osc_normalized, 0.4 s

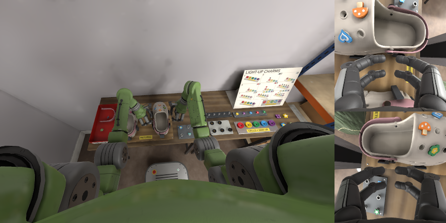R 443 -81 89, -20 37 -91, 98 12 -16, 19, tips 19 -17 131, 18 17 131, -18 17 131, -18 -17 131. L 442 88 71, -19 -41 -89, -98 -1 21, 19, tips 18 18 131, 18 -17 131, -18 -17 130, -18 17 130. Base. Head -5 60. Camera 100 -6 777, 50 -4 -87, -9 -100 0

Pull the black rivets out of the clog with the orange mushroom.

[0.011, 0.041, -0.093, 0.009, 0.069, -0.140, 0.69, 0.000, 0.000, 0.000, 0.000, 0.000, 0.000, 0.000, 0.000, 0.000, 0.000, 0.000, 0.000, 0.001, -0.002, 0.000, 0.000, 0.000, 0.000, 0.69, 0.000, 0.000, 0.000, 0.000, 0.000, 0.000, 0.000, 0.000, 0.000, 0.000, 0.000, 0.000, 0.000, 0.000, 0.000, 0.000, 0.000]
